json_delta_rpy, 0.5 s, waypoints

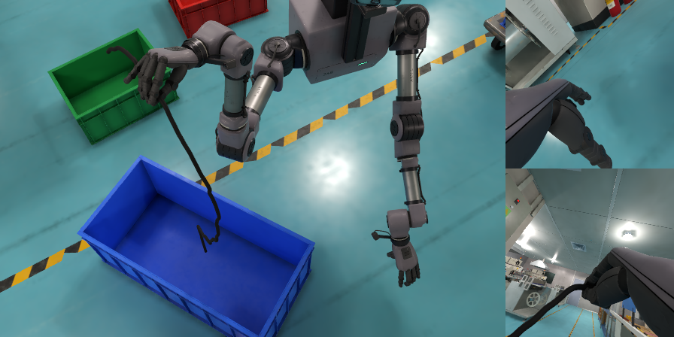R 363 -605 1173, 62 -68 -38, 4 -46 89, 0, tips 16 42 124, 21 50 126, 5 44 124, -11 48 122, -36 85 110. L 619 25 220, 0 0 -100, -100 0 0, 96, tips 15 12 123, 26 -105 124, 5 -106 125, -16 -106 122, -40 -102 103. Base. Camera 1057 -559 1956, -50 11 -86, 30 95 -6

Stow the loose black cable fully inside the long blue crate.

{"right": {"position": {"x": 43.6, "y": 52.0, "z": -186.3}, "rotation": {"roll": 6.4, "pitch": 10.6, "yaw": 0.0}, "grip": 0.01, "thumb": {"thumb_x": 3.8, "thumb_y": 31.7, "thumb_z": -16.9}, "index": {"index_x": -1.9, "index_y": -20.6, "index_z": -9.6}, "middle": {"middle_x": 0.0, "middle_y": -6.4, "middle_z": -3.8}, "ring": {"ring_x": 0.0, "ring_y": 0.0, "ring_z": -0.4}, "little": {"little_x": -0.6, "little_y": 2.0, "little_z": -0.9}}, "left": {"position": {"x": 0.0, "y": -0.2, "z": 0.2}}, "base": {"forward": 0.1, "left": -0.1, "turn_left": 0.0}}
